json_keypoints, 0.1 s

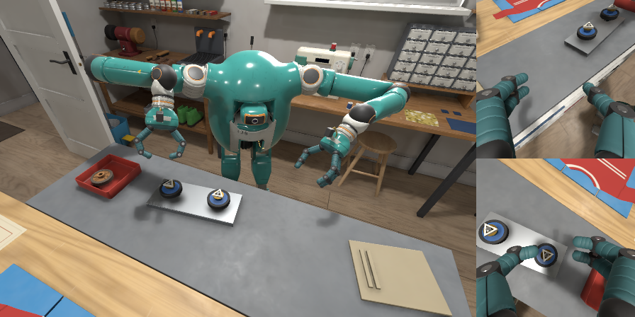R 444 -314 190, 59 -10 -80, 12 -97 21, 47, tips 0 -33 130, 12 31 131, -12 31 131. L 469 138 134, 40 -68 -61, -90 -41 -13, 85, tips 0 52 146, 12 -50 147, -12 -51 147. Base. Camera 964 -127 617, -76 6 -64, 7 100 1
{"right": {"points": [372.2, -301.5, 286.1, 439.5, -281.3, 183.3, 447.6, -346.4, 197.7], "thumb": [0.0, -32.9, 129.8], "index": [11.5, 31.4, 130.9], "middle": [-11.5, 31.4, 130.6]}, "left": {"points": [421.3, 219.5, 207.6, 421.4, 116.0, 127.3, 516.4, 159.3, 140.6], "thumb": [0.0, 51.9, 145.7], "index": [11.5, -50.3, 146.8], "middle": [-11.5, -50.6, 147.1]}, "base": [0.0, 0.0, 0.000]}

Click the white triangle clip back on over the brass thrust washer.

{"done": true}
